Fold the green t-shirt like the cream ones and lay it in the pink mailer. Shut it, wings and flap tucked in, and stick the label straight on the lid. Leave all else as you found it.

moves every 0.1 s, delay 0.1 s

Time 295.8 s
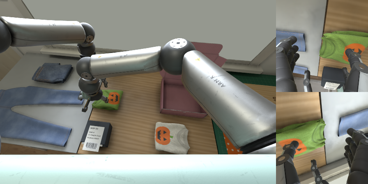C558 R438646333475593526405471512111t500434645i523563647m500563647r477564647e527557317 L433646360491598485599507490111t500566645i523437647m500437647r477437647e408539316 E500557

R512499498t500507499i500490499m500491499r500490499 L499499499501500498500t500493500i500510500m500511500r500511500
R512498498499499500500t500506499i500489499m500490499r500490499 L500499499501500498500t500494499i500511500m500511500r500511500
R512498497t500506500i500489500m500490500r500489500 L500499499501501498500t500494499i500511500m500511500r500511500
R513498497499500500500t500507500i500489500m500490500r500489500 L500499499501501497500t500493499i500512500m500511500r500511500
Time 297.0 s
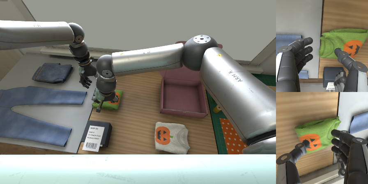C558 R454646332474594521405471512050t500462645i523529646m500530647r477530647e543558321 L432646360503599488599495487050t500538645i523471647m500470647r477471647e399539312 E500557

R516500502497499500500t500505499i500496499m500496499r500496499 L501501494502501496500t500494499i500505499m500505499r500505499
R516501504497499501500t500502500i500499500m500499500r500499500 L501502492502501496500t500498500i500501500m500501500r500501500
R516502506497499501500t500505500 L501503490502501496500t500495500
R516503507496499501500t500501500 L502505489502501496500t500497500i500501500m500501500r500501500
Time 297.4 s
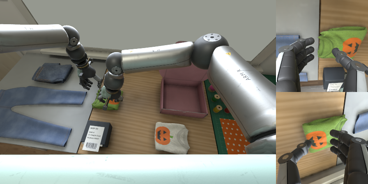C558 R460646333473595517405471512043t500466645i523527646m500527647r477528646e550557322 L432647358508599490598490485042t500533645i523474646m500473647r477474646e394539309 E500557

R515503509496499500500t500507499i500497500m500497500r500496500 L502506488502501496500t500492498i500503499m500503499r500503499
R512503509497499500500t500501500i500501500m500501500r500500501 L502505489502501496500t500498500i500499500m500499500r500499500
R509503508497499501500t500502500i500500501m500499500r500499500 L502505490502501496500
R507504507i500502500m500501500r500502500 L501505491501501496500
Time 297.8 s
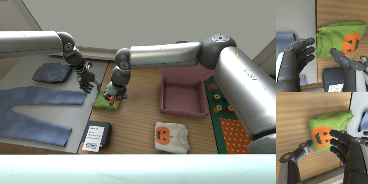C558 R466648337472595511405471512039t500470645i523527646m500527647r477527647e556558322 L433650353514599493597485483037t500529644i523474646m500474646r477474646e388541305 E500557

R505504507498500501500i500501500m500501500 L502505491501500497500
R503505506498500500500 L502505492501500498500
R502506506498500500500 L503506493501500498500
R501507505 L502507494
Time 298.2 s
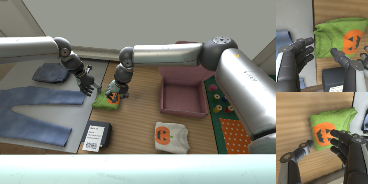C558 R467650340472596508405471513040t500470645i523528647m500528647r477528647e558559322 L434653350518598494596481482039t500530645i523473647m500473647r477473647e384543302 E500557

R502508505499500500500 L502507494501500499500
R502508504498500501500 L502506495501501499500
R502508504 L502507494501501499500
R502508504499500500500 L502507494501500499500
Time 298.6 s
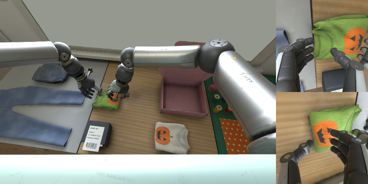C558 R467654343471596505405470514040t500470645i523528647m500528647r477528647e557561322 L434656348520598495596479481039t500530645i523473647m500472647r477473647e382545301 E500557

R502508503 L502507495
R501505502 L501504497500500499500
hold
hold
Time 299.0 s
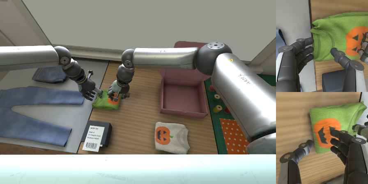C558 R468657344471596505405471514040t500470645i523528647m500528647r477528647e556563321 L435659347521598496596478481039t500530645i523473647m500472647r477473647e382547300 E500557

hold
R501501499 L502501499
R501505499 L502504499
R501507499 L501506498
R501508499 L501506498
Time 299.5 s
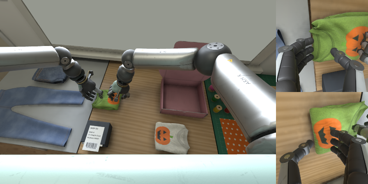C558 R468658344471596505405471514040t500470645i523528647m500528647r477528647e556564321 L435659347521598495596478481039t500530645i523473647m500472647r477473647e382547301 E500557

R501508499 L502507498
R502509499 L502507498
R502508499 L501507499
R501508498 L501507499
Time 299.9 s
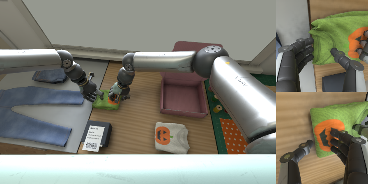C558 R468662344471596505405471514040t500470645i523528647m500528647r477528647e556566321 L435663346522598495596478481039t500530645i523473647m500472647r477473647e383549301 E500557

R501507499 L502506498
R501506499e495501500 L502505499
hold
Lr500498501
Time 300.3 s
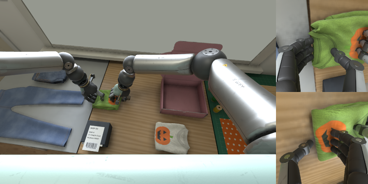C558 R468666344471596505405471514040t500470645i523528647m500528647r477528647e555568320 L435666346521598495596478481039t500530645i523473647m500473647r477473646e383551302 E500557

Lm500499500
hold
Lr500497501
hold
Rt500499501
Lr500496501
Lm500498500
hold
Lm500498501r500496502
hold
Lr500495502
L500502498
hold
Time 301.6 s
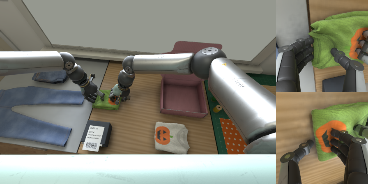C558 R468666345471596505405471514039t500471645i523528647m500528647r477528647e554567321 L435666347521598495596478481040t500530645i523473647m500472647r477473646e384551302 E500557

hold
Ri500499501
Rt500498501
Ri500499500 Lm500499500r500494501
Lr500494502
Rt500498500
hold
hold
Lr500493501
hold
Lt500499500
Lr500493502
Lr500493502
hold
Lr500492502
hold
hold
Lt500500501
hold
hold
hold
Rt500498501 Lm500501500
Ri500500499 Lt500500499
hold
Lt500501499
Lr500491502
hold
hold
Ri500499501
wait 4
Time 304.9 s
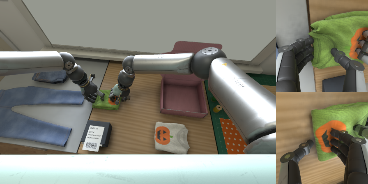C558 R468665345471596505405471514040t500470645i523528647m500528647r477528647e554567321 L435666346521598495596478481040t500530645i523473647m500472647r477472646e383551302 E500557

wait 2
Rt500498500
hold
Lt500499500r500490502
Lt500499501
Rt500501500i500498500m500498500r500498500 Li500501500m500502500r500497501
R501502499t500502500 L500502499501500501500t500497500i500502500r500501501
R500502500499500499500t500507499i500496499m500496499r500496499 L501503499501500502500t500492498i500505499m500505499r500505499
R500502500499500498500t500514496i500493498m500493498r500493498 L502503498501500502500t500485495i500508498m500508498r500508498
R500502499500500498500i500492498m500493498r500493498 L503502498501500502500t500481494i500511498m500511498r500510498
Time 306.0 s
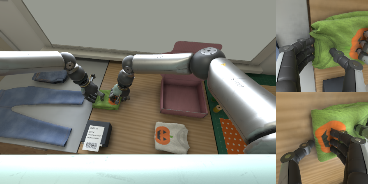C558 R467666345472596504405472514033t500474644i523526646m500525646r477526646e553567321 L435666347519598496596481481032t500526644i523476646m500476646r477476646e384551303 E500557

R500500499500500498500t500517495i500489498m500490498r500490498 L503501498501500502500t500484494i500509498m500509498r500510498
R501500499500500498500t500514495i500489498m500491498r500491498 L504501498501500502500t500487495i500508498m500508498r500511498
R501500499500500498500t500511496i500490498m500492498r500492498 L504501498501500503500t500491497i500505499m500505499r500512498
R501501499500500498500t500507498i500492498m500493499r500493499 L504502498t500494499
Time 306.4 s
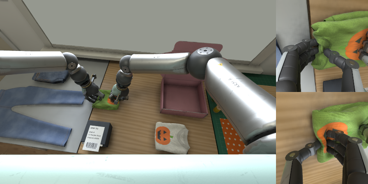C558 R467666344475597504404475514008t500491639i523517645m500516644r477517644e551567321 L436667346515599497597484481008t500512640i523486644m500486644r477477646e385551303 E500557

Rt500503501i500494500 L502502498t500495499i500502500m500503500
R501500499r500496500 L501500498t500495499i500503500m500503500r500505500
R501500499i500494500r500496500 Lm500503500
R501501499t500503500i500494499m500494499r500495500 L501501499500500501500t500493498i500504500m500504499r500504500
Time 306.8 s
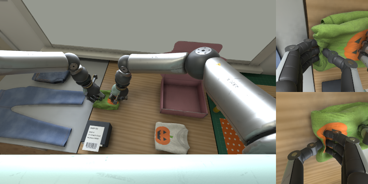C558 R467666345476597504404476514003t500493640i523514645m500514645r477513644e549567320 L437667346514599498597485480003t500509640i523489644m500488644r477489644e386551304 E500557

R501501499 L501501499t500492498i500504500m500505499r500504499
R501501499t500505498i500493498m500493498r500494498 Lt500491497i500504499m500506499r500504499
Rt500506498m500493498 L501501498t500491496i500505499m500507498r500504499
R501501499t500508497i500492498m500491498r500494498 L501501498t500490496i500505499m500508498r500504499
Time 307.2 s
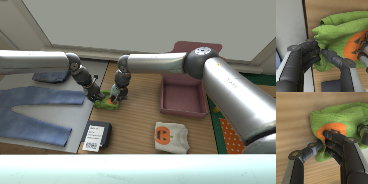C558 R466666345476597504404476514001t500494640i523512645m500513645r477510645e549567320 L437667346514599498597486480001t500507641i523492644m500489645r477492644e387551305 E500557

Rt500509496i500492497m500490497r500493498 Lt500489496r500504499
R501502499t500510495i500491497m500489496r500493498 L501501499t500489495i500504499m500509497r500504499
Rr500493498 L502501499t500489495i500504499r500504499
Rt500511495 L502502498t500488495m500510497r500504499
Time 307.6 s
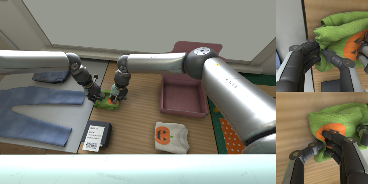C558 R466666345476597504404476514000t500494641i523509645m500513646r477508644e548567320 L438667346514599498597486480000t500507641i523495644m500489645r477495643e387551305 E500557

Ri500492498m500488496 Li500504499
Lm500511497r500504499
Rr500494498 Lt500488494i500505498m500512496
Rt500511494i500492497 Lr500505498
Rm500487496r500493498 Lt500487493
hold
Rt500512494i500492497m500487495
Ri500491497
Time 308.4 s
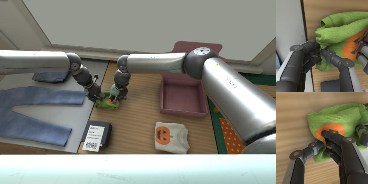C558 R466666345476597504404476514000t500495642i523508645m500513647r477506645e548567320 L438667346514599498597486480000t500506642i523496644m500489646r477496644e387551305 E500557

hold
Rm500487495
Rr500493497
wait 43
R503499499 L500499499
R503497499 L500496499
R503495499m500486495 L500494499m500512496
R502493499t500513493 L500492499r500503499
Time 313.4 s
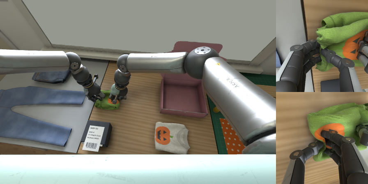C558 R466665345476597503404476514000t500495642i523507645m500513647r477506645e549566320 L438666346514599497597486480000t500506642i523497643m500489646r477497643e387551305 E500557

R502491499 L500491499
R502490499i500493497 L500490499i500503499m500513495
R502489499 L500489499
R502489499 L500489499e500493502
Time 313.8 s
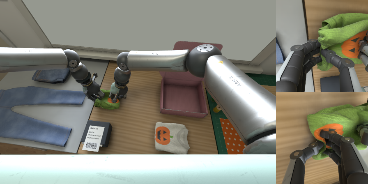C558 R466662345476597504404476514000t500495641i523505645m500513647r477504644e550565321 L438662346514599497597486480000t500506642i523498643m500489646r477498643e386549304 E500557

R501490499r500495498 L500489499r500502499e500492502
R501490499 L500490499
R502490499 L500490499
R502492498 L500491499
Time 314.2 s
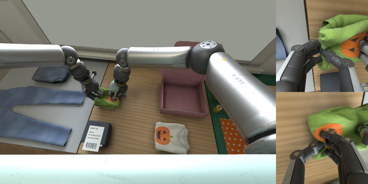C558 R466657345476597504404476514000t500495641i523505645m500513647r477503644e550562321 L438658346514599498597486480000t500506642i523499643m500489646r477499643e385545303 E500557

R502492499 L500492499
R502493499 L499493499
hold
L500498499
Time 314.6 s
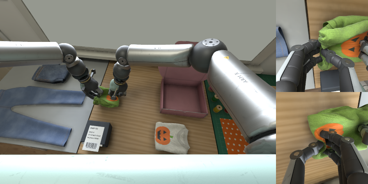C558 R467655344476597504404476514000t500495641i523504644m500513647r477503644e551561322 L438655346514599497597486480000t500506642i523499643m500489646r477499643e384544303 E500557

Lt500487493i500502499
Lt500487493r500501500
R501499499m500485494
hold
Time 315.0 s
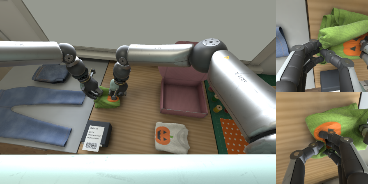C558 R467655344476597504404476514000t500495641i523502643m500513647r477503644e551561322 L437655346514599497597486480000t500505642i523500642m500488647r477500643e384543303 E500557

Lt500487493i500502500m500514495r500501500
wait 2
Lt500487493
Lr500501499
hold
Lt500487493m500515495
Lr500501500
R501500499 L501501499
R501502499 L501504499t500487493i500502499m500516494
R501503499 L501506499
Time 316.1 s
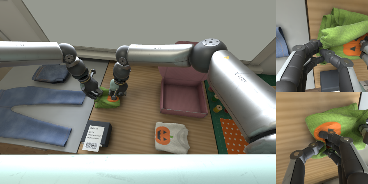C558 R467655344476597504404476514000t500495641i523502643m500513647r477503644e551561322 L438656346514599497597486480000t500504642i523501643m500488648r477502642e384544303 E500557

R501504499 L500507500r500501500
R501504499 L500508499t500486493
R501504499 L501509499
R501504499 L501508499m500517494r500501500
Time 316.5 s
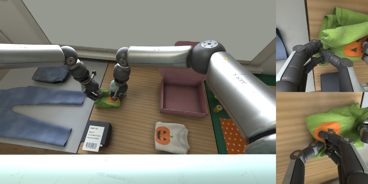C558 R467657344476597503404476514000t500495641i523502643m500513647r477503644e551562321 L437659346514599497597486480000t500504642i523502642m500487648r477502642e385546303 E500557

R502504499 L501507499t500486492i500502500
R502504499 L500507499r500501500
R501503499 L500506499m500518493
R501502499 L500504499t500489494i500499500m500515494r500499500
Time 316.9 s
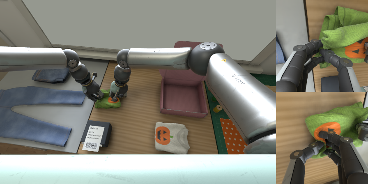C558 R467659344476597504404476514000t500495641i523502643m500513647r477503644e551563321 L437662346514599497597486480000t500504643i523502643m500487648r477503642e386548304 E500557

L499501499t500499498i500493502m500508496r500492502
R501499499 L498499499t500508502i500487503m500502498r500486504
L498498499t500506502i500491503m500505498r500491503
L498499500t500509502i500492502m500501499r500492502
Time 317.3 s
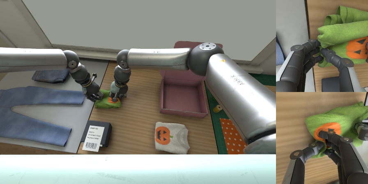C558 R467660344476597504404476514000t500495641i523502643m500513647r477502644e551564321 L437664346514599497597486480001t500508643i523494645m500489647r477494645e386548304 E500557

L498499500t500505502i500497501r500497501
L498499500t500506501i500494501m500496501r500495501
L498498500t500501500i500498500m500498500r500499500
L498499499t500503500i500496500m500496500r500496500
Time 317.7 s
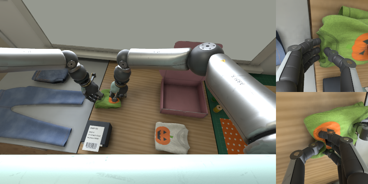C558 R467660344476597504404476514000t500495641i523501643m500513647r477502644e551564321 L435664346514599497597486480008t500514645i523488647m500488647r477488647e385548303 E500557

L498499499t500501500i500499500m500499500r500499500
L498499499t500504500i500496500m500496500r500496500
L498499500t500501500i500499500m500499500r500499500
L498499500t500504500i500496500m500496500r500496500
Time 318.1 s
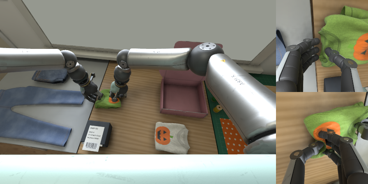C558 R467660344476597504404476514000t500495641i523501643m500513647r477502644e551564321 L434664346514599497597486480013t500516645i523485647m500485647r477486646e385548303 E500557

L498499500t500501500i500499500m500499500r500499500
L495495500t500504500i500496500m500496500r500496500
L492490500t500501500i500499500m500499500r500499500
L491487500500499500500t500504500i500497500m500497500r500496500
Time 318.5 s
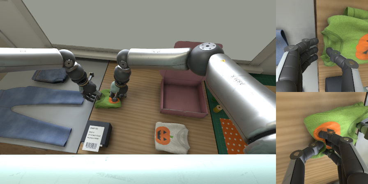C558 R467660344476597504404476514000t500495641i523501643m500513647r477502644e551564321 L432663347514599498597486480019t500519645i523482647m500483647r477483646e384548302 E500557

L493485500500497500500t500506500i500494500m500494500r500494500
L495483500500495500500t500509500i500491500m500491500r500491500
L495482500500492500500t500511500i500489500m500489500r500489500
L496481500500491500500t500511500i500490500m500490500r500490500
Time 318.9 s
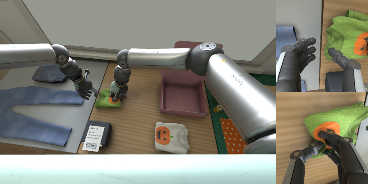C558 R467660344476597504404476514000t500495641i523501643m500513647r477502644e551564321 L429656347514599498598486486032t500525645i523476647m500476647r477476647e381545299 E500557

L496479500500491500500i500493500m500493500r500493500
L497479499500491500500
L498479499500490500500
L499480499499491501500
